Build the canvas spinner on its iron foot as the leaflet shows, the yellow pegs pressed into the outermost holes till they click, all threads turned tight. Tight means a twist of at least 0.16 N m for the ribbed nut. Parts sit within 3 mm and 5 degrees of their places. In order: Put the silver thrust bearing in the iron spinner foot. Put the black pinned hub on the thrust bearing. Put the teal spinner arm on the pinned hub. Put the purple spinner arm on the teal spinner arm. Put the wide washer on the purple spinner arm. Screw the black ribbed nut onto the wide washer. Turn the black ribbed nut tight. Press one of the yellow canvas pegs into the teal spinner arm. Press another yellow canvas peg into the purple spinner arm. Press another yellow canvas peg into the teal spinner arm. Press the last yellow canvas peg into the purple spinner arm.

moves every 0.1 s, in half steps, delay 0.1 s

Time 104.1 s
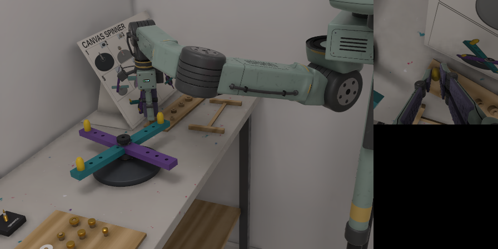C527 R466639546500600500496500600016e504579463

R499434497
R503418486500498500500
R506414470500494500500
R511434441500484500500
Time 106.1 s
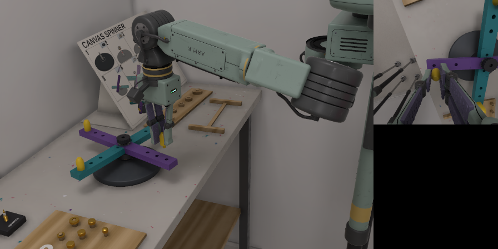C527 R481620467500600500422500563016e555573417

R498516499
R500506500
hold
hold
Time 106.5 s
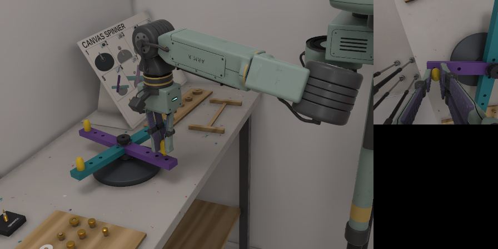C527 R481623467500600500421500562016e555574417

hold
R502508501
R501516503
R501520503503500504500
R501518498504500504500
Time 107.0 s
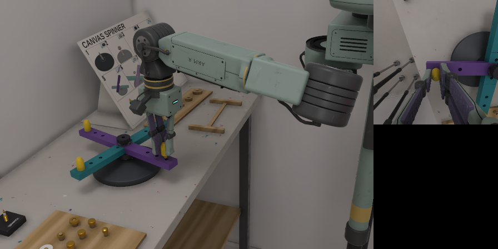C527 R481625467499600501421499562016e555575416

R504512496504500504500
R504506496503500504500
R504502496501500503500
R504504496502500501500
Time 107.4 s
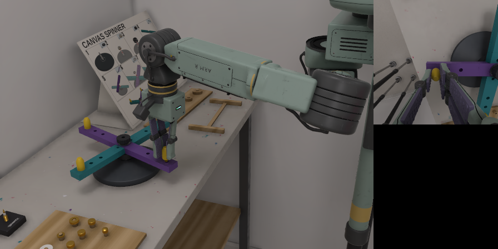C527 R482627466496600503421495562016e558577414

R503512499502500501500
R502520501503500504500
R500526500503500504500
R500528500503500504500
